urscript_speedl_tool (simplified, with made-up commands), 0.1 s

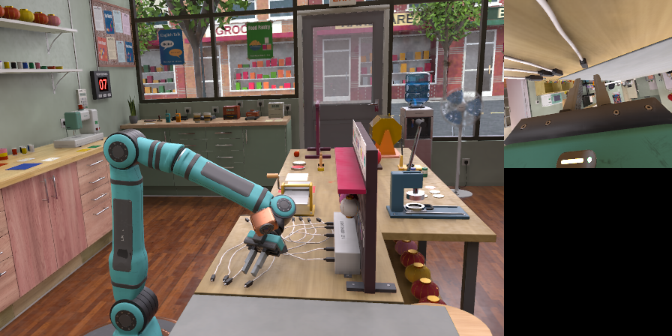R -30 565 1170, -46 58 -67, 82 0 -57, 22. Camera 611, -1 22 98, 100 4 0

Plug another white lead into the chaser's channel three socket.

speedl(in_tool([0.037, -0.001, 0.018, 0.00, 0.00, 0.00]), a=5)
rq_move(204)
